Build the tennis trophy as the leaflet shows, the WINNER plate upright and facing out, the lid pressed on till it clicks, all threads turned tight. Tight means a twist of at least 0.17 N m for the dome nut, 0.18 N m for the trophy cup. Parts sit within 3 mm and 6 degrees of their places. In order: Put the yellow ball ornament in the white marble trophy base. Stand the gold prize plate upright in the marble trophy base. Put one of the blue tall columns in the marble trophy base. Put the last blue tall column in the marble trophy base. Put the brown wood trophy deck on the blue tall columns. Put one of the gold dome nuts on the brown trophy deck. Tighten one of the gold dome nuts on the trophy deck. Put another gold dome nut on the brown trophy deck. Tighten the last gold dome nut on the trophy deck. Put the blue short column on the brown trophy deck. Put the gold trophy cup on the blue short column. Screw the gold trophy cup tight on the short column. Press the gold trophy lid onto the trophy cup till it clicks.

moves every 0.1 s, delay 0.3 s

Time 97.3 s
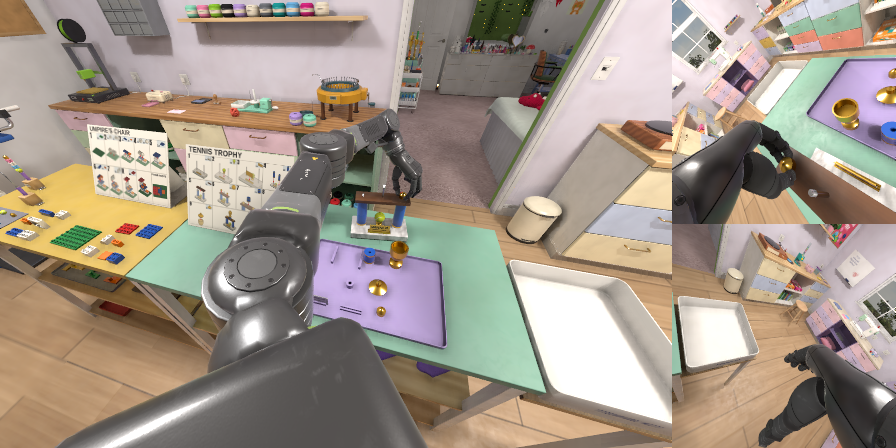C542 R625557228500600500591500541096t515488623i521606624m504606625r487607622l472604602e601544147 L552611407501600500422500563016t515468624i524438625m505436625r490457556l478458551e493557362 E566542

L500497499500493501500t500496499i500502499m500503499
L500497498500485500500t500501500i500499500m500499500
L500498498500477500500t500501500i500498500m499499500
L499498499500464500500t500501500i499498500m500498500
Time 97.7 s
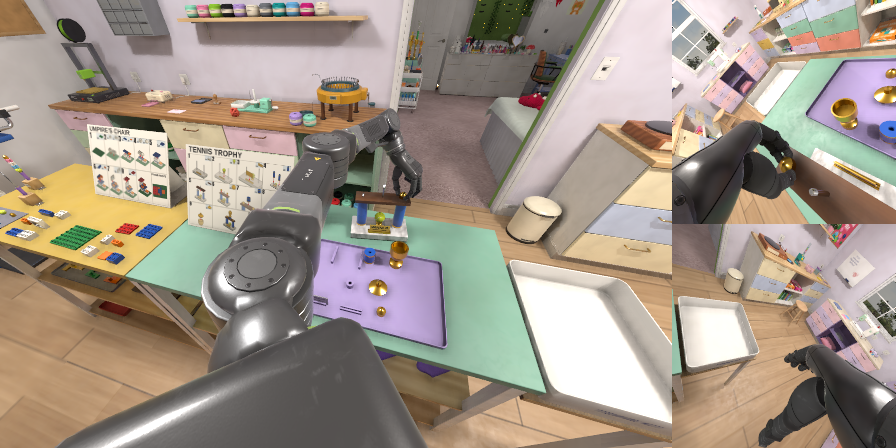C542 R625556228500600500591500541096t515488623i521606624m504606625r487607622l472604602e601544147 L553611407500600500421500561016t515468624i524438625m506436625r490457556l478458551e492557362 E566542

L499498499500454500500t500501500i499498500m500497500
L499498498500452499500t501503500i500497500
L500498497501455499500
L501498497501457499500t500502500i500498500
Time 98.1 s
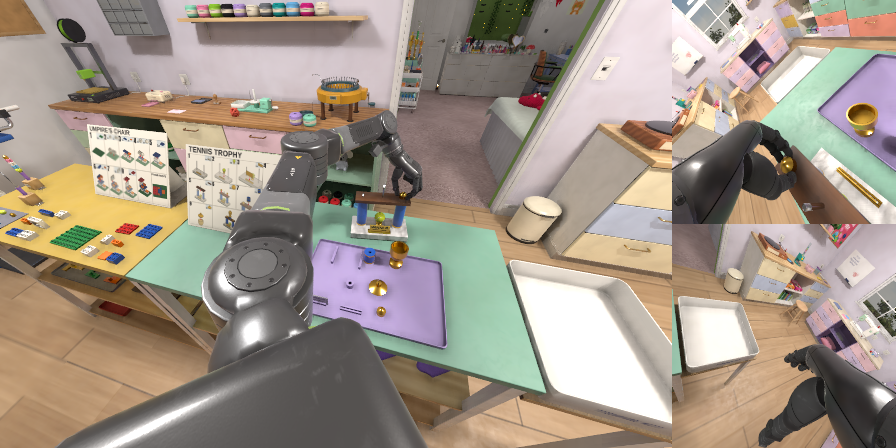C542 R625557228500600500591500541096t515488623i521606624m504606625r487607622l472604602e601544147 L553610407499600500404499528021t515470624i524435625m505435625r490457556l478458551e474556363 E566542

L501498498500459499500t500502500i499500500r500502503l500500502
L501499498500459499500r500502506l500501504
L500500499500458500500r500502506l501503505
L500499499500456500500i500499500m501499500r500501503l501502505
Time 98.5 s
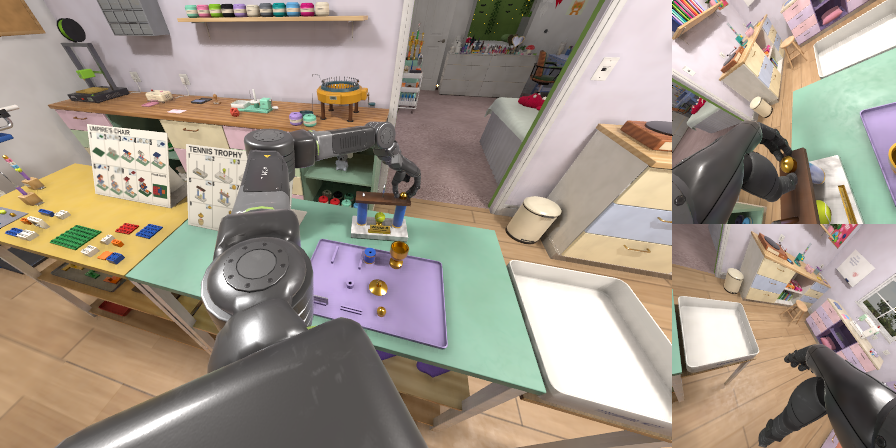C542 R626557228500600500591500541096t515488623i521606624m504606625r487607622l472604602e601544147 L553610406500600500405500468026t515473624i524432625m505432625r490457556l478458551e463554361 E566542

L501498500500454500500r500500502l500500503e515497504
L501498499500450500500r500500502l500500503
L501498499500445500500
L501499499500442501500r500500502e547498505
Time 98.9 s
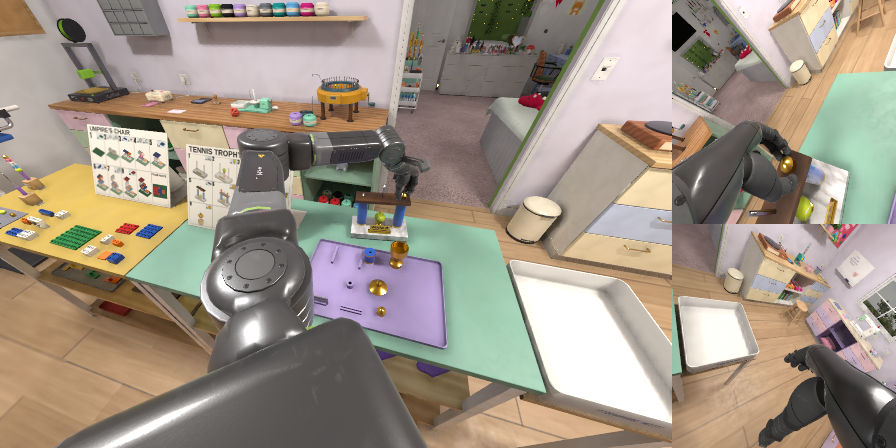C542 R625556228500600500591500541096t515488623i521606624m504606625r487607622l472604602e601544147 L553610406500600500437500423027t515474624i523432625m506432625r491460562l479461557e464554362 E566542

L501499500500442501500r500500502
L501498500500442501500l500500501
L500498499500442501500e559501496
L499499499500442501500
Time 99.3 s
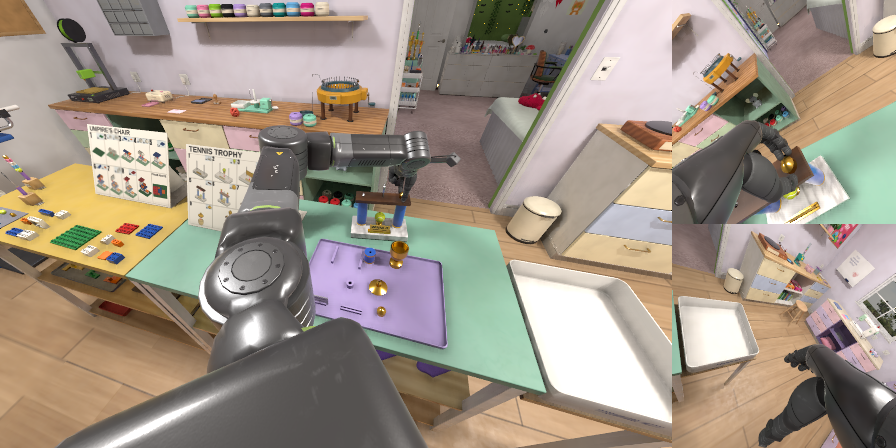C542 R625556228500600500591500541096t515488623i521606624m504606625r487607622l472604602e601544147 L553610406501600499504499400028t515474624i523432625m506431625r491460564l479461559e479553363 E566542

L499498499500442501500
L499499498499448501500
L500499497499456501500
L499499498499461501500
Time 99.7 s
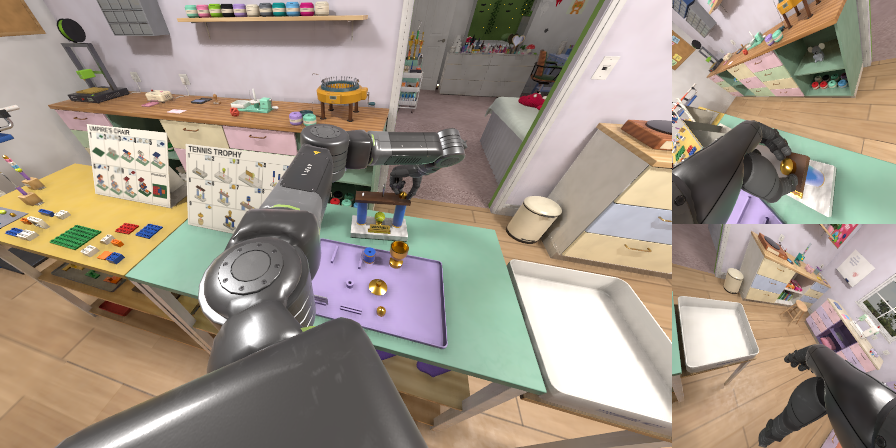C542 R625556228500600500591500541096t515488623i521606624m504606625r487607622l472604602e601544147 L553610407501600501573500431028t515474624i523431625m506431625r491460566l478461560e500554361 E566542

L499499498500473500500
L499499498500487500500
hold
hold
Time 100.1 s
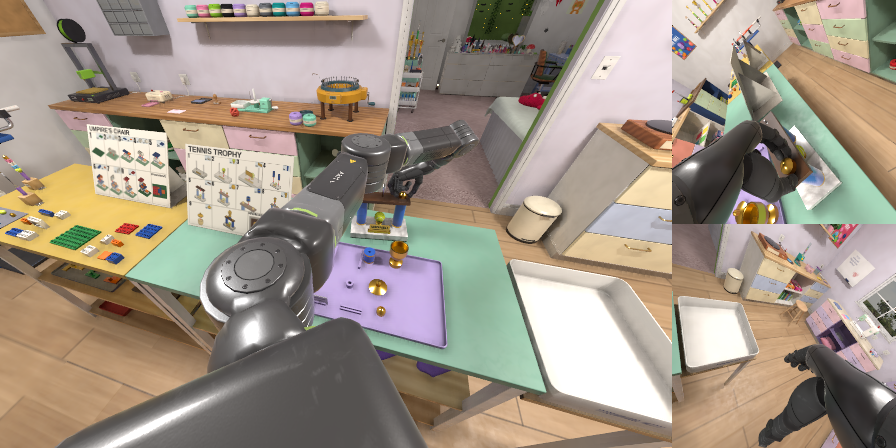C542 R625556228500600500591500541096t515488623i521606624m504606625r487607622l472604602e601544147 L553610407500600500599500484028t515474624i523431625m506431625r491460566l478461560e518556354 E566542

hold
L499498499501503500500t500496500i500503500m500504500
L499498499501507500500t500495500i500504500m500505500
L499498499500514500500t500495500m500505500e481494509
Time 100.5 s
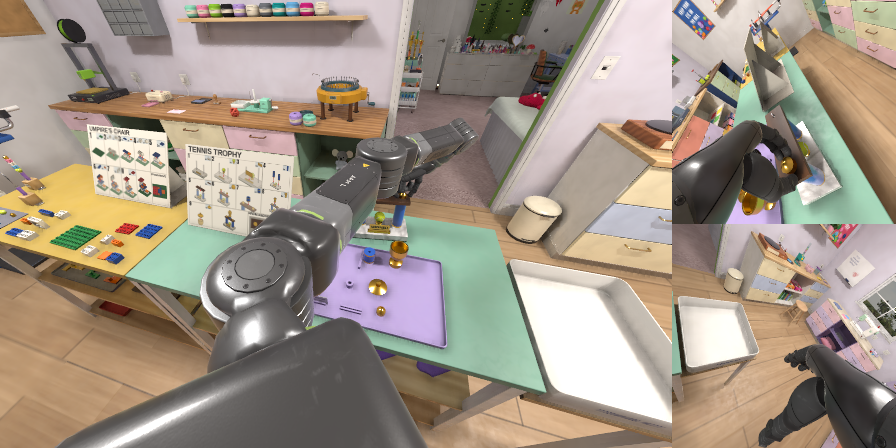C542 R625556228500600500591500541096t515488623i521606624m504606625r487607622l472604602e601544147 L553610407500600500599500490028t515474624i523431625m506431625r491460566l478461560e519556353 E566542

L499499498500523500500t500496500i500504500m500505500
L499499498500536500500t500501500i500504501m500501500
L499499499500546500500t500493498i500502499m500504498
L499498499500554500500t501480493i499507497m499509496r499500498l501500498
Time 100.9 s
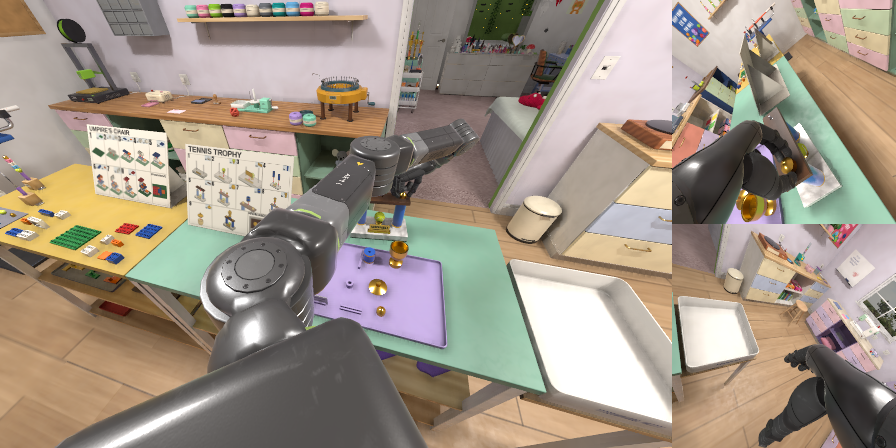C542 R625556228500600500591500541096t515488623i521606624m504606625r487607622l472604602e600544147 L553610407500600500597500477021t515471625i523435625m506435626r491460566l478461560e512555357 E566542

L500498498500557500500t503471488i498511495m499513494r500500497e444494511
L499498498500557499500t502472489l501500497
L499498499500557499500t502472488i498511496m500513494r500500497l501500497
L499497499500557499500t501471488i498512496m500514494r500500497
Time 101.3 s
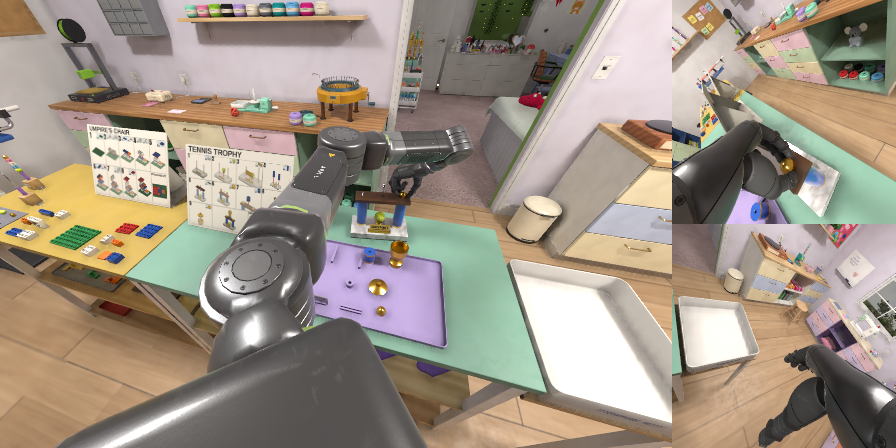C542 R625556228500600500591500541096t515488623i521606624m504606625r487607622l472604602e601544147 L553610407500600500565501424017t516469624i523438624m506437625r490460565l479461559e492553362 E566542

L499497499500557500500t501472488m500513494l500500498
L499497499500556500500t500473489i499511496r500500497l500500498
L499497499500554499500t500476491i499510497m500512495l500500498
L499497499499549499500t500477491r500499497l500499498
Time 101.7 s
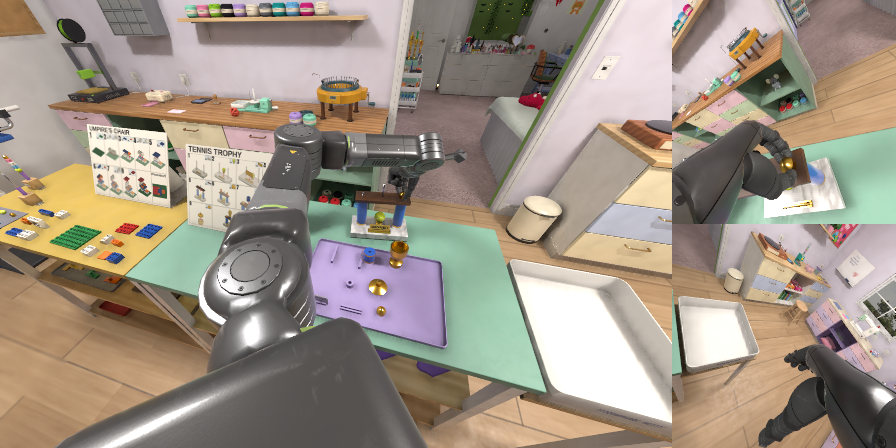C542 R625556228500600500591500541096t515488623i521606624m504606625r487607622l472604602e601544147 L553610406500600500485500401015t517468624i523438624m506437625r490460561l479461555e472553363 E566542

L499497499499545499500t500478492i498509497m500511495l500499498
L499497499500542499500t499479492l500499498
L499497500500541499500t499480493m500511496r499499499e501498501
L500497500500541499500t499481493i499509497r499499499l500499499
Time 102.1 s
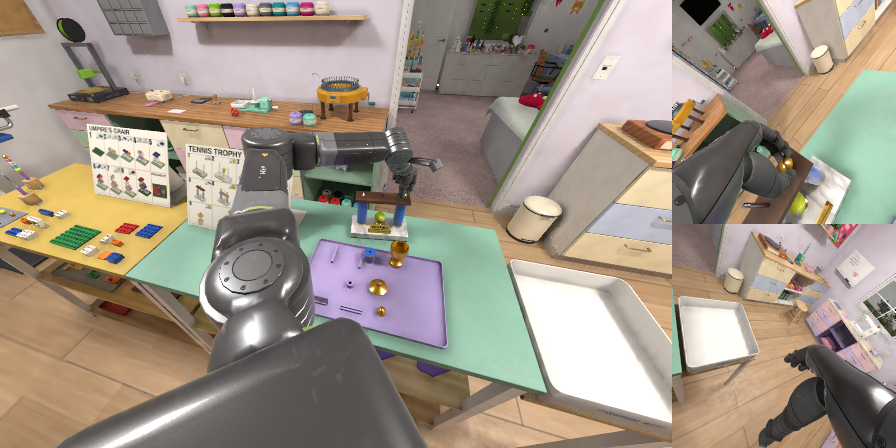C542 R625556228500600500591500541096t515488623i521606624m504606625r487607622l472604602e601544147 L553610406499600500431500428016t516467624i524437625m506437625r491460558l479460553e462554361 E566542

L500497500499542500500
L500497500499544500500t499480493r500499499l500499499
L500497500499546500500r500498499
L500497499500545499500
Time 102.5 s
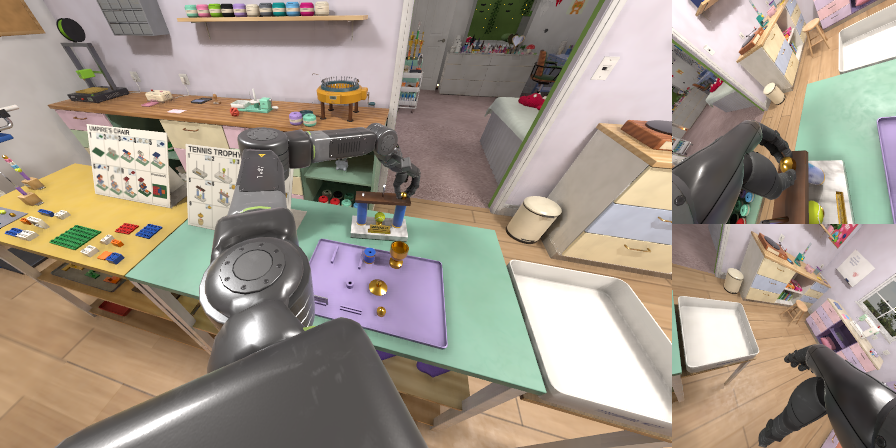C542 R625557228500600500591500541096t515488623i521606624m504606625r487607622l472604602e601544147 L553611406500600501403500476016t516468624i524437625m506437625r490459557l478459551e465554362 E566542

L500497500500542500500
L500497500500538500500
L500497499500528500500
L500497498500515500500t499481494i498508498
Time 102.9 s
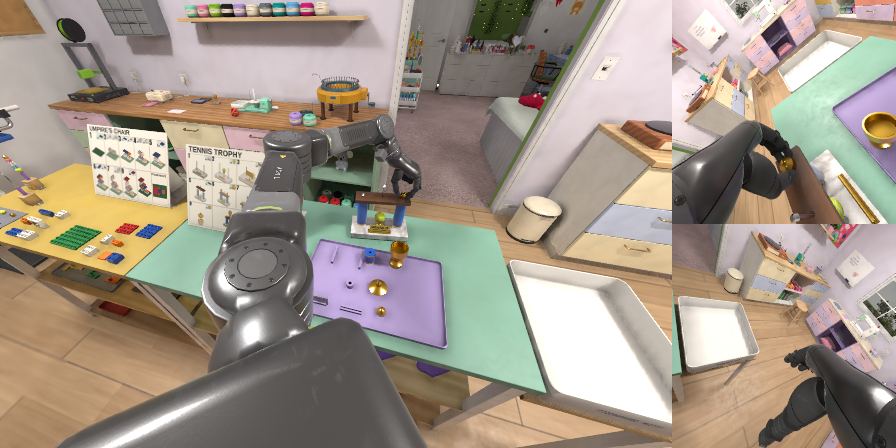C542 R625557228500600500591500541096t515488623i521606624m504606625r487607622l472604602e601544147 L553611406500600500406500535016t516468624i524437625m506437625r490457556l478458551e481556363 E566542

hold
hold
Lt499482494m500510496
Lt499484494i499507498m500509496
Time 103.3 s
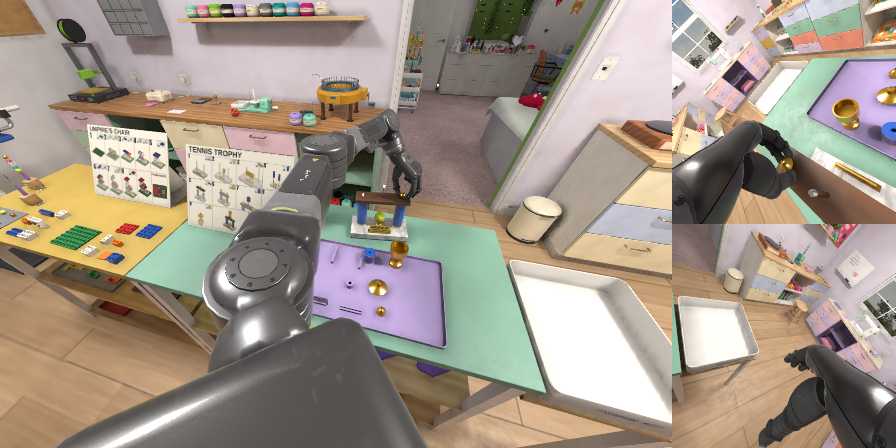C542 R625557228500600500591500541096t515488623i521606624m504606625r487607622l472604602e601544147 L552611407501600500422501563016t516468624i524437625m506437625r490457556l478458551e493557362 E566542

Lt499485495i499506498
L500497498t498486495m500508497
L500496498
Lt499485495
Lt499484495
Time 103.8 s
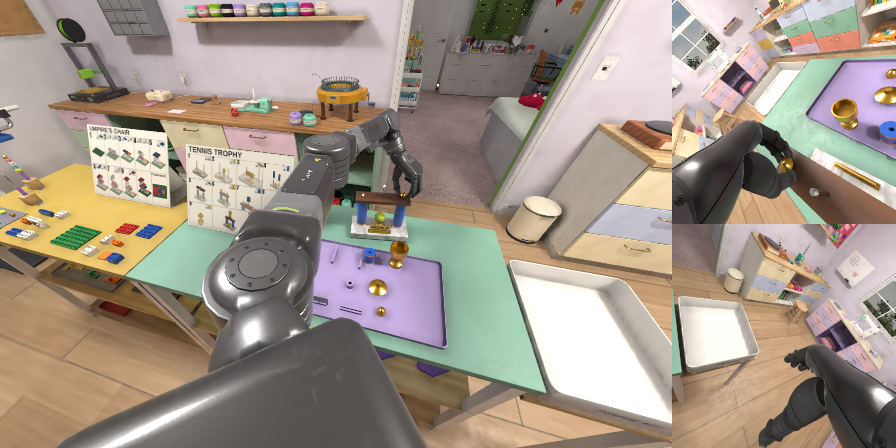C542 R625556228500600500591500541096t515488623i521606624m504606625r487607622l472604602e601544147 L553611406500600500422500563016t515468624i524437625m506437625r490457556l478458551e493557362 E566542

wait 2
L500496499500497500500t499488497i499504499m500506498
L500496499500493500500t500497499i500501499m500502499
L500497499500486500500t500501500i500499500m500499500
L500497498500477500500t500501500i500499500m500499500
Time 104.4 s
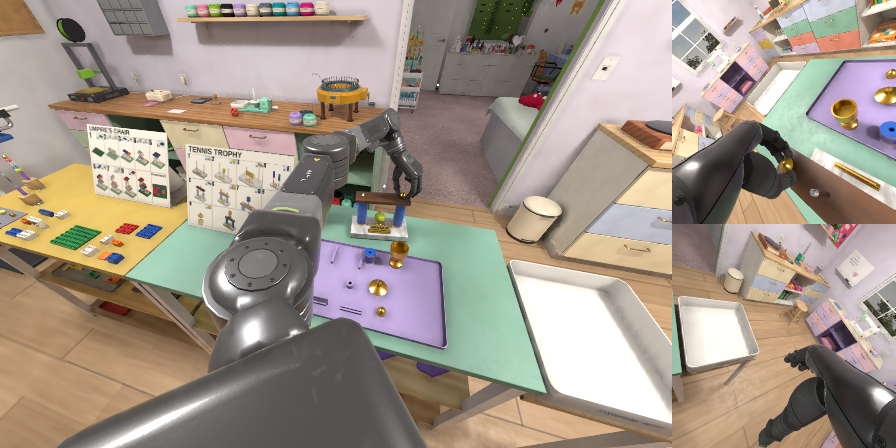C542 R625556228500600500591500541096t515488623i521606624m504606625r487607622l472604602e601544147 L553610406500600500422500562017t515469624i524438625m506437625r490457556l478458551e493557362 E566542

L499497499501464500500t500501500i500498500m500498500
L499498498501454500500t500501500i500498500m500497500
L499498497500451499500t501503499i500496500m500496500
L500499497500454499500
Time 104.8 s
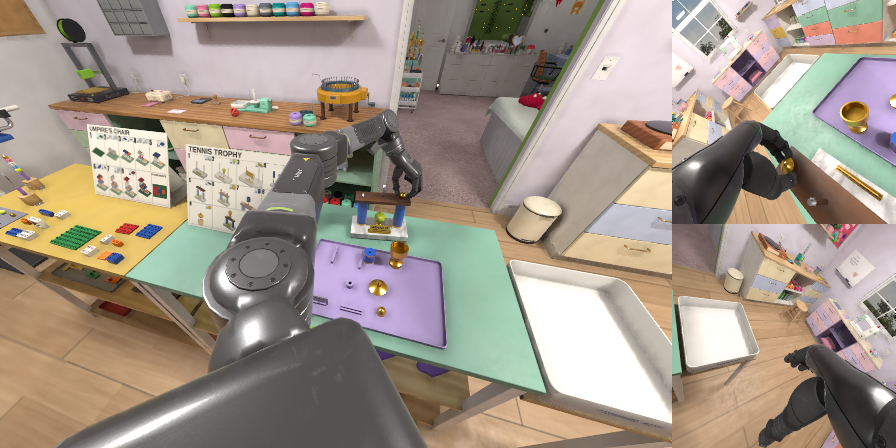C542 R625557228500600500591500541096t515488623i521606624m504606625r487607622l472604602e601544147 L553610407499600500407500536021t515472625i524436625m506436626r490457556l478458551e479557363 E566542

L500499498500456499500i500499500r500501501l500501501
L500499498500458500500t500501500r500501502
L500499499500458500500r500502506l501502505
L501498499500458500500i500500501r500501504l501501504
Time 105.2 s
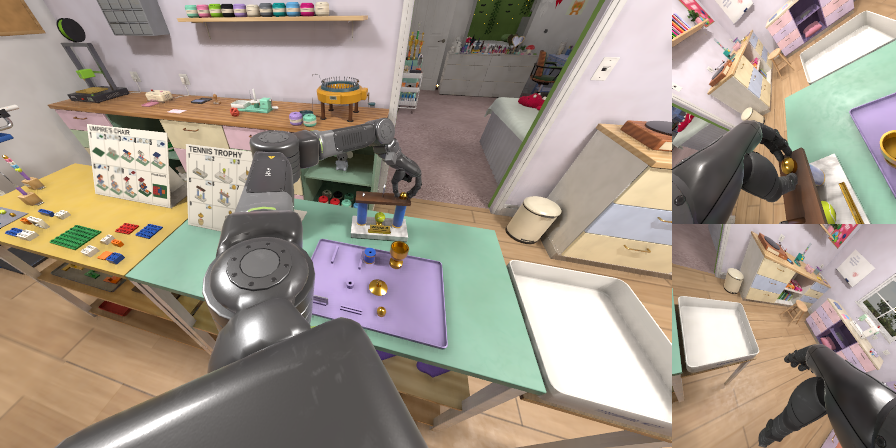C542 R626556228500600500591500541096t515488623i521606624m504606625r487607622l472604602e601544147 L553610406500600500402500482027t515474624i524432625m506432626r490457556l478458551e464555362 E566542

L501499499500456500500r500501507l501501506e507497502
L501498499500454500500i500499500r500501505
L501498499501449500500l500501504
L501499499501445500500l500500502e537499506
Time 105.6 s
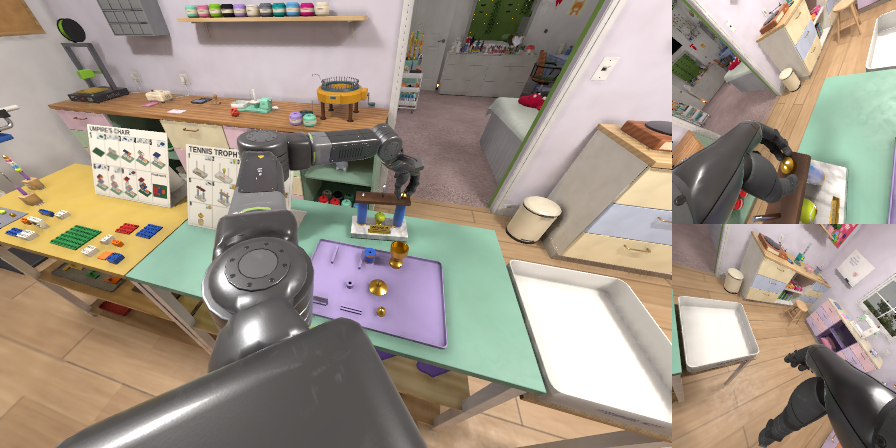C542 R625557228500600500591500541096t515488623i521606624m504606625r487607622l472604602e601544147 L553610406500600499427500432028t515475624i524432625m506432626r490459561l479460555e463554361 E566542

L501499500500443500500r500500501l500500501
L500498501500442501500
L500498500500442501500
L500499498500442501500e557501495
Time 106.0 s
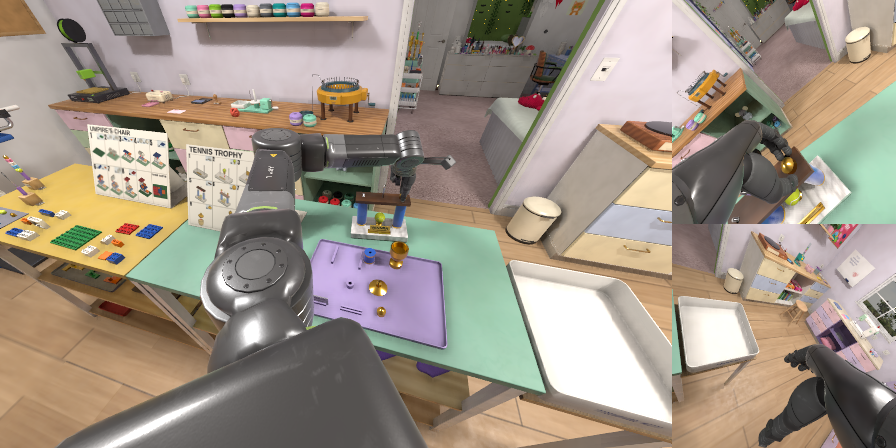C542 R625556228500600500591500541096t515488623i521606624m504606625r487607622l472604602e601544147 L553610406501600500487500401028t515475624i524432625m506432626r490460565l479461559e475553363 E566542

L500499498500442501500
L500499498499443501500
L499500498499449501500
L499499498499456501500
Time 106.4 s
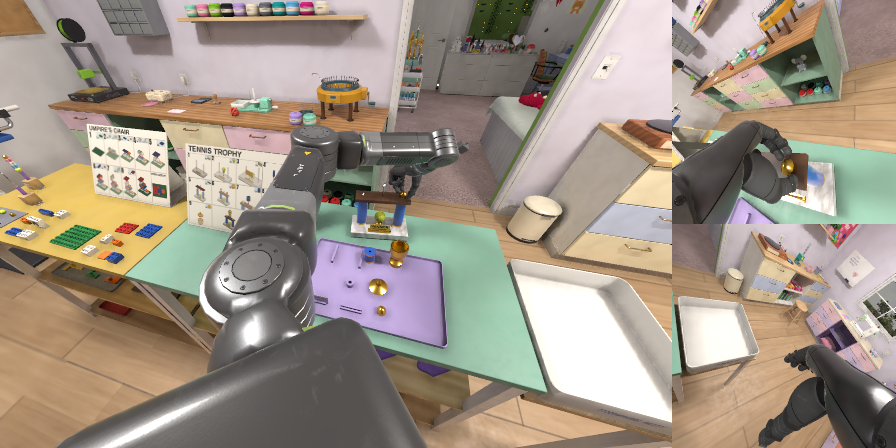C542 R625556228500600500591500541096t515488623i521606624m504606625r487607622l472604602e601544147 L553609407501600501560500420028t515475624i524432625m506432626r490460566l479461559e495554362 E566542

L499499498500463500500
L499499498500474500500
hold
hold
